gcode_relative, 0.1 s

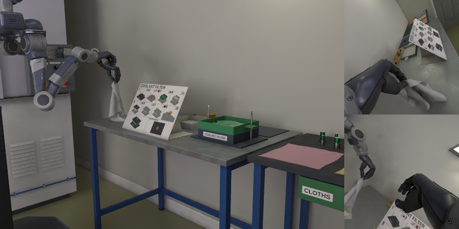R 485 -259 1236, 68 18 -71, 68 18 71, 21, tips 15 29 124, 21 65 126, 4 65 126, -13 65 121, -27 68 109. L 661 -41 1131, 10 -18 -98, -48 85 -21, 0, tips 14 -39 124, 22 -51 126, 9 -54 127, -13 -47 122, -28 -49 109. Base. Camera -513 -1880 1270, 67 72 -17, 73 -68 -1

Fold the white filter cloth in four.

T1 G91 G1 X0.0 Y0.0 Z0.0 A0.0 B0.0 C0.0 S21.6
